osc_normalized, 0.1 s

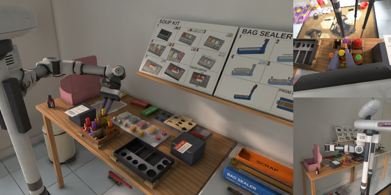R 529 -237 130, -70 11 -71, 17 99 -1, 20. Base. Camera -288 -680 660, 87 23 -44, 27 -96 3

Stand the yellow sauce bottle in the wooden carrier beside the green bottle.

[0.000, 0.002, -0.062, 0.000, 0.000, 0.000, 0.99, 0.000, 0.000, 0.000]
